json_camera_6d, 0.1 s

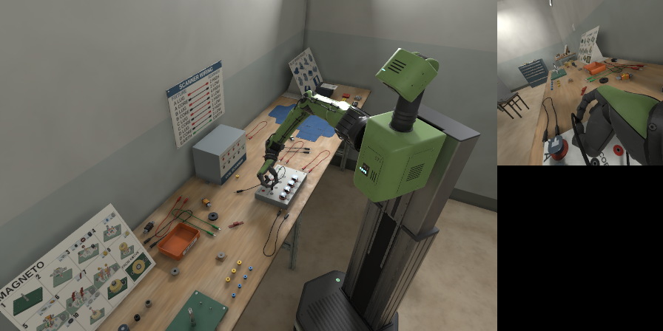R 109 105 1484, 37 91 -16, -89 30 -35, 0, tips 18 35 107, 24 55 109, 6 45 62, -10 43 55. Base. Camera 1059, -1 -79 -61
{"arm": {"position": [0.109, 0.105, 1.484], "rotation": [0.272, -0.274, -0.923, -0.888, 0.299, -0.350], "gripper": 0.000, "thumb": [0.018, 0.035, 0.107], "index": [0.024, 0.055, 0.109], "middle": [0.006, 0.045, 0.062], "ring": [-0.010, 0.043, 0.055]}, "base": [0.000, 0.000, 0.000]}

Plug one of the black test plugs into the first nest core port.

{"arm": {"position": [0.109, 0.108, 1.486], "rotation": [0.267, -0.265, -0.927, -0.892, 0.297, -0.341], "gripper": 0.000, "thumb": [0.021, 0.046, 0.102], "index": [0.021, 0.045, 0.102], "middle": [0.006, 0.045, 0.062], "ring": [-0.010, 0.043, 0.056]}, "base": [0.000, 0.000, 0.000]}
